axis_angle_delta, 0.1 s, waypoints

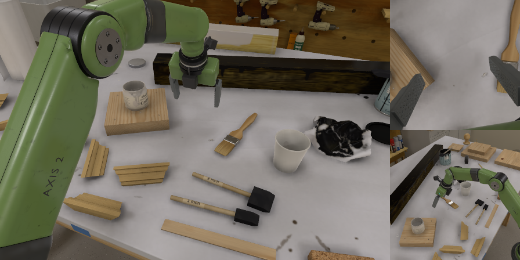R 582 -16 114, 35 8 -93, 9 -99 -5, 104. Camera 11 -240 504, 72 29 -64, 37 -93 0

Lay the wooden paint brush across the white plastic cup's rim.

position: -0.2 -5.4 -1.5; rotation: 0.05 0.06 -1.00 9.3
